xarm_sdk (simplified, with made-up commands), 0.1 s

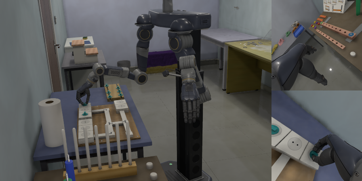R 519 -266 65, 0 1 -100, 96 -27 0, 13, tips 14 32 125, 24 60 126, 6 61 126, -10 43 56, -22 42 51. L 267 538 216, 0 0 -100, -50 -87 0, 96, tips 15 12 123, 21 -106 124, 4 -106 125, -13 -107 122, -28 -104 102. Base. Camera 976 1587 772, -39 -86 -33, -90 43 -6
right.set_servo_cartesian([518.9, -265.9, 64.7, -179.8, -0.4, 74.4])
right.set_gripper_position(120)
right.move_thumb(14.2, 31.9, 124.8)
right.move_index(23.7, 60.2, 125.8)
right.move_middle(6.5, 60.6, 125.6)
right.move_ring(-10.3, 43.0, 56.1)
right.move_little(-21.9, 41.8, 51.1)
left.set_servo_cartesian([267.4, 538.4, 215.6, -179.8, 0.1, -29.7])
left.set_gripper_position(850)
left.move_thumb(15.1, 12.1, 123.1)
left.move_index(21.1, -105.7, 124.2)
left.move_middle(4.0, -106.2, 125.3)
left.move_ring(-12.5, -106.9, 121.5)
left.move_little(-28.1, -104.4, 102.2)
base.move(0.0, 0.0, 0.0)

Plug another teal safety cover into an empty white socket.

right.set_servo_cartesian([518.3, -266.6, 74.3, -179.7, -0.4, 74.4])
right.set_gripper_position(167)
right.move_thumb(15.3, 29.9, 124.8)
right.move_index(23.8, 64.1, 125.0)
right.move_middle(6.4, 64.3, 124.8)
right.move_ring(-10.3, 40.0, 60.1)
right.move_little(-20.9, 38.8, 54.1)
left.set_servo_cartesian([267.6, 538.3, 215.4, -179.8, 0.1, -29.7])
base.move(-0.1, 0.0, 0.0)
